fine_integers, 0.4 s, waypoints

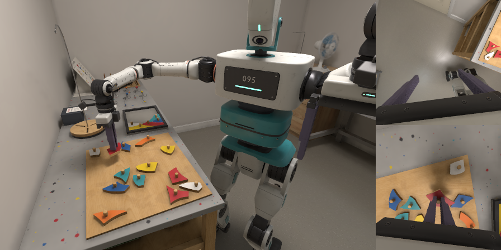R 469 -438 86, 1 0 -100, -76 -65 -1, 13. L 409 318 310, 0 0 -100, 0 -100 0, 128. Base. Camera 850 295 573, -69 -57 -46, -63 78 -2
46908,-43828,8639,-28463,13203,-82,1252,40887,31778,31034,31412,17,4,12800,0,0,0

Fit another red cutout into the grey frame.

40370,-49766,10543,-24572,19593,29,0,40887,31735,31061,31415,17,10,12800,-3,2,1
